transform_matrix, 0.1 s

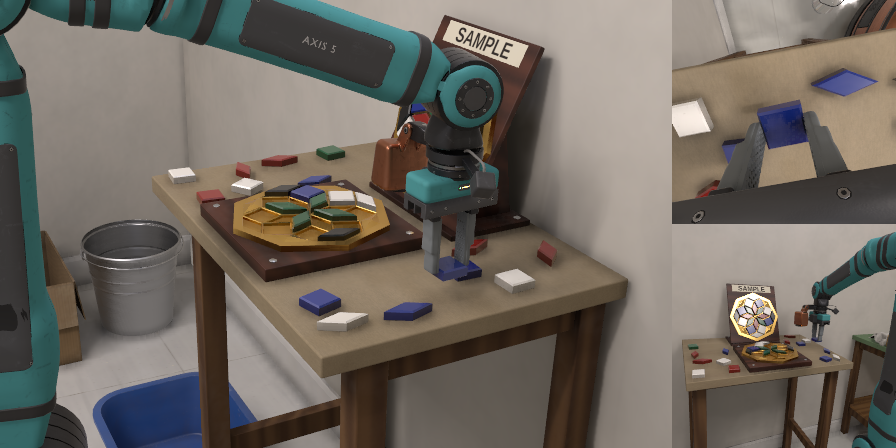R 585 -103 58, 0 0 -100, -100 -3 0, 37. Camera -67 -995 579, 44 80 -40, 88 -48 1
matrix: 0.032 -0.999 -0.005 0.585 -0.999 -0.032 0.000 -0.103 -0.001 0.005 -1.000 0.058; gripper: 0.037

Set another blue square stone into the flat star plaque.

matrix: 0.138 -0.990 -0.004 0.558 -0.990 -0.138 0.000 -0.038 -0.001 0.004 -1.000 0.080; gripper: 0.000
